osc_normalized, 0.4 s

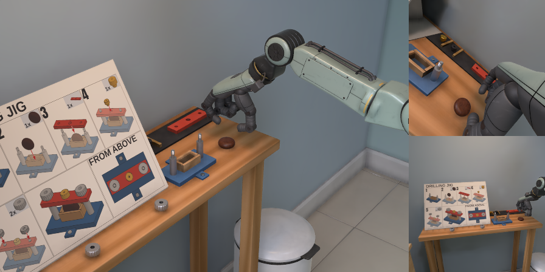R 359 -463 42, 0 0 -100, 54 -84 0, 29, tips 22 23 129, 22 90 130, 8 53 90, -14 49 80. Base. Camera 945 727 801, -34 -79 -51, -92 40 0

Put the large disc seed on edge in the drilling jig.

[0.039, 0.043, -0.146, 0.000, 0.000, 0.000, 0.50, 0.000, 0.000, 0.000, 0.000, 0.000, 0.000, 0.000, 0.000, 0.000, 0.000, 0.000, 0.000, 0.000, 0.000, 0.000]
